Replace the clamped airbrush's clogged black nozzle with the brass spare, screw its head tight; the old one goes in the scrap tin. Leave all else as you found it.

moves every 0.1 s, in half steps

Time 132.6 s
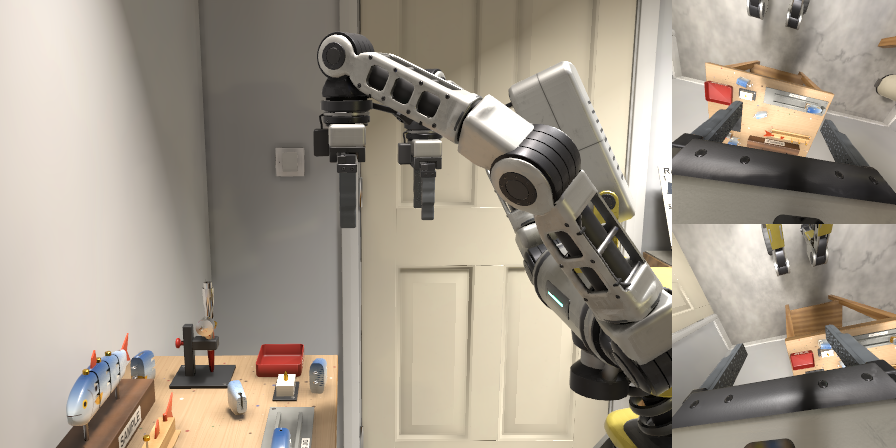C511 R539554555500600500498500400110e580522609 L504543489500600500498500400110e559523458

hold
R500496500 L500496500
R500486500e500486500 L500488500e500488500
R500474500e500472500 L500476500e501472497
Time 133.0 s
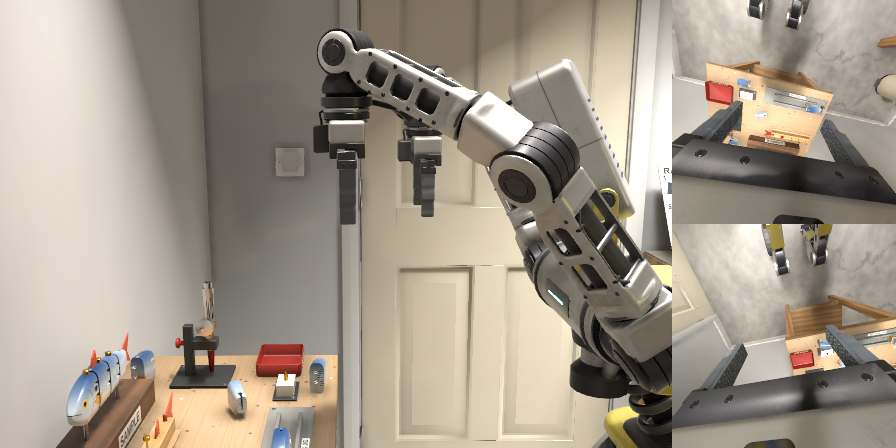C511 R539553555500600500498500400110e580521609 L504542489500600500498500400110e559522459

R500464500e500462500 L500462500e500460500
R500454500e499458498 L500452500e498460505
R500446500e498456496 L500446500e503454516
R500452500e499458498 L500452500e505454511
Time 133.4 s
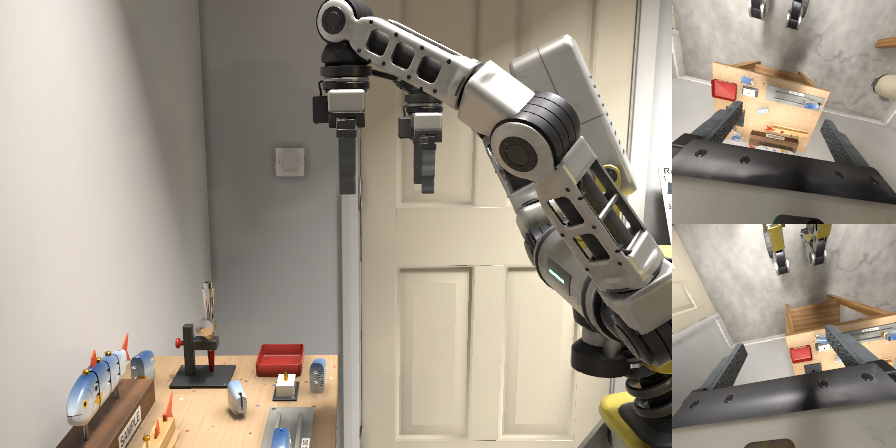C511 R539543555500600500498500400110e580512609 L504532489500600500499500400110e559513460

R500458500e500458500 L500458500e501458502
R500460500e500458500 L500460500e499460498
R500458500e500458500 L500458500e500458500
R500458500e500458500 L500458500e500458500
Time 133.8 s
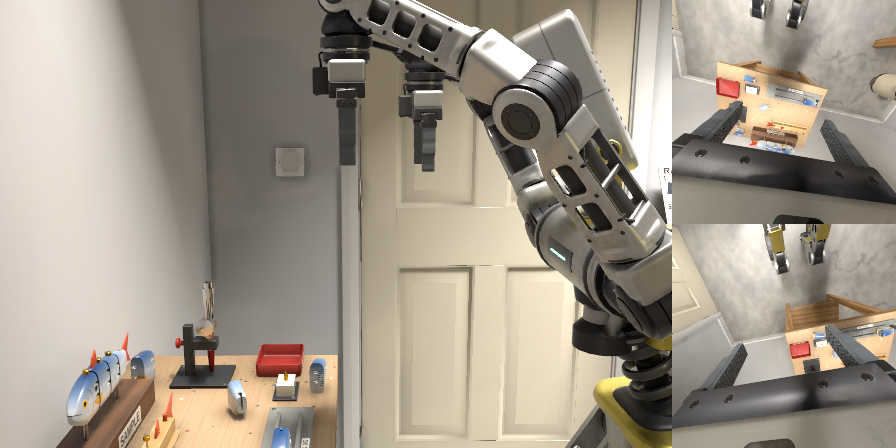C511 R539532555500600500498500400110e580503609 L504522489500600500498500400110e559504460

R500460500e500458500 L500460500e500458500
R500462500e500460500 L500460500e499460498
R500460500e500460500 L500458500e500458500
R500458500e500458500 L500460500e500458500
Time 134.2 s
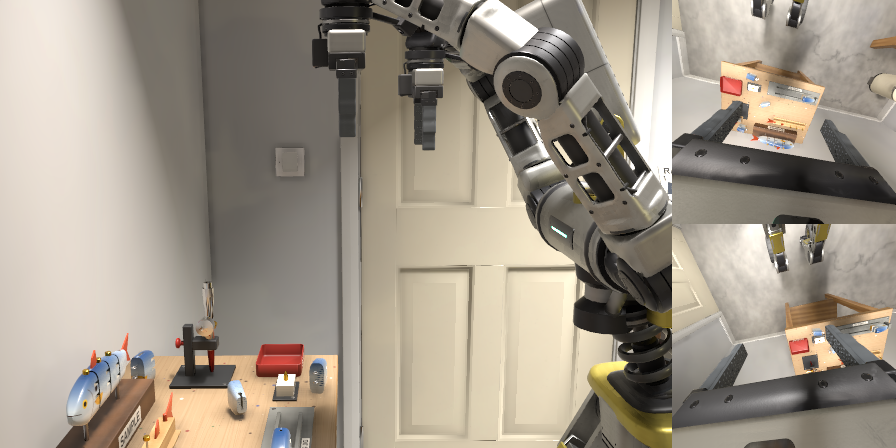C511 R539523555500600500498500400110e580494609 L504513489500600500498500400110e559495460

R500460500e500458500 L500460500e499460498
R500460500e500460500 L500460500e499460498
R500464500e501460502 L500464500e496464491
R500474500e500464504 L500474500e497464484
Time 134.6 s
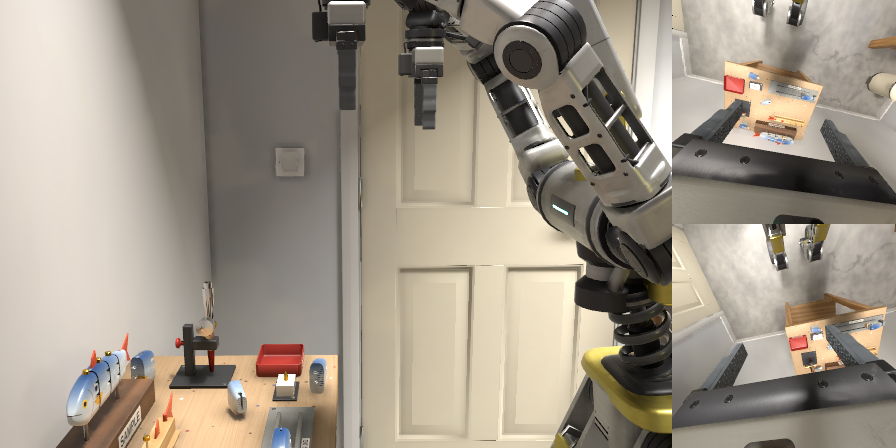C511 R539516555500600500498500400110e580485609 L504505489500600500498500400110e559486460

R500488500e500480504 Le500478489
hold
hold
hold
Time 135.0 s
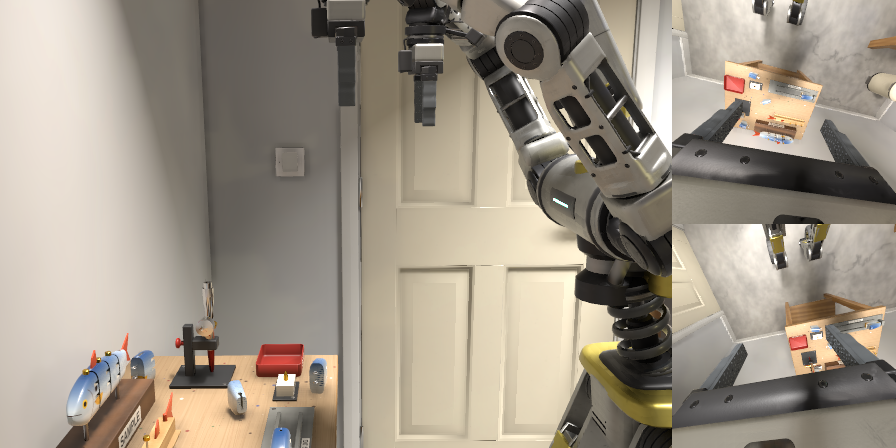C511 R539515555500600500498500400110e580483609 L504504489500600500499500400110e559484458

hold
B502500499
B512500495
L498500501 B527500490
B542499484
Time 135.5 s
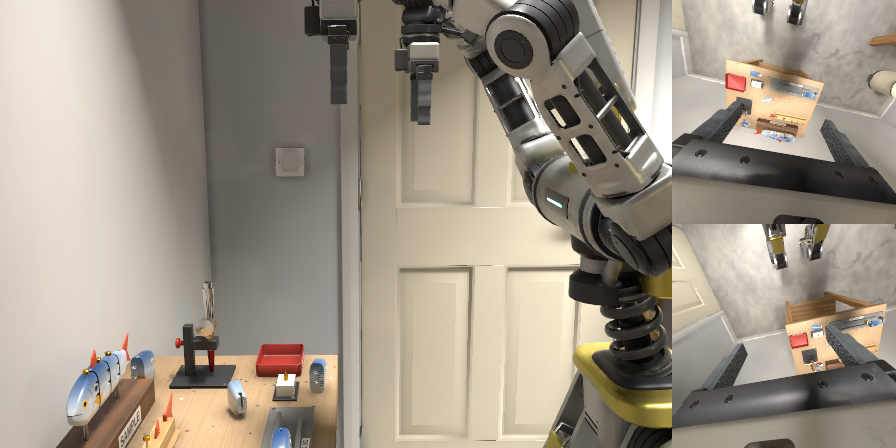C511 R536514556499600500497500400110e576483610 L499504491499600500497500400110e553484459

B552499481
B557499479
B556499479
B549499481
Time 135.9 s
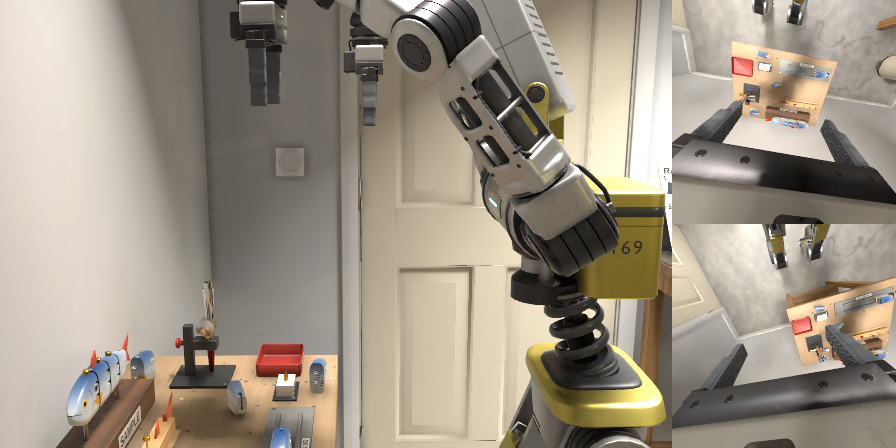C511 R513515562500600500491500400110e558483613 L473504499500600500491500400110e526484464

B537500485
B523500491
hold
hold
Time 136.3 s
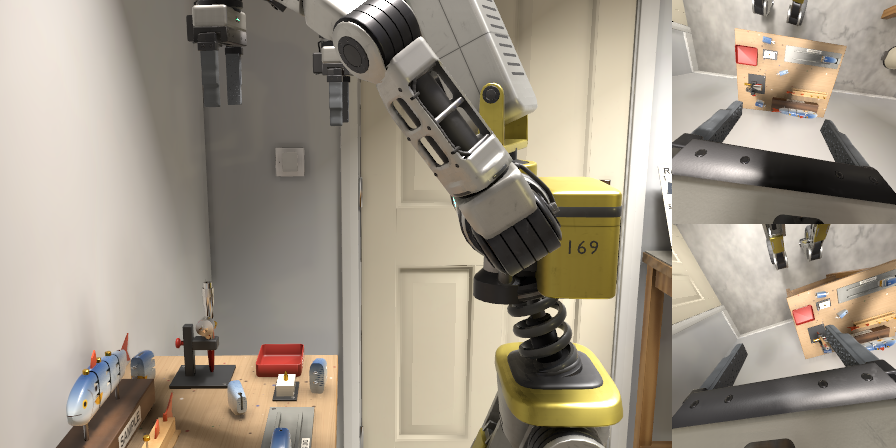C511 R503515565500600500488500401110e550483615 L460504504500600500488500401110e513484467

hold
hold
hold
hold
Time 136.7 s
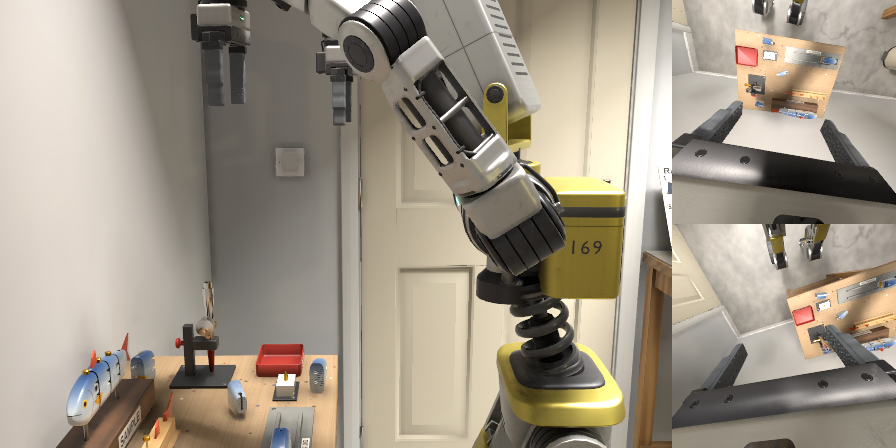C511 R504515565500600500488500401110e551483615 L462504504500600500488500401110e514484467

hold
hold
E512509
E538527
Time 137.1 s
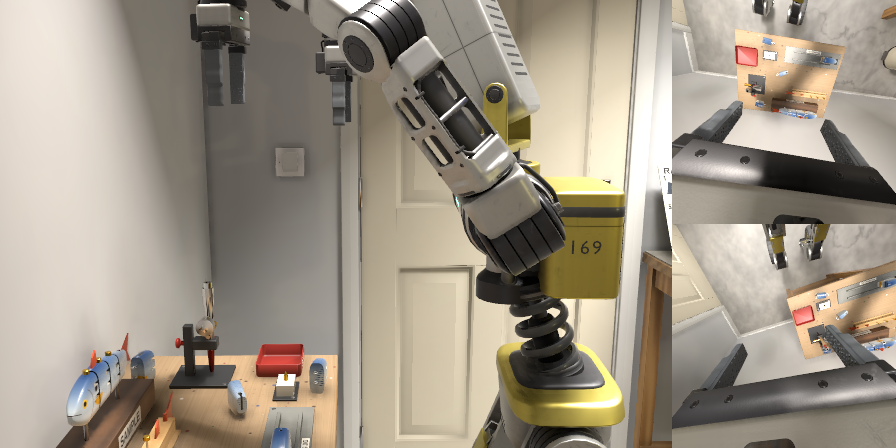C511 R504514565500600500488500401110e550483615 L462504504500600500488500401110e514484467

E566547
E582558
E575554
E550536
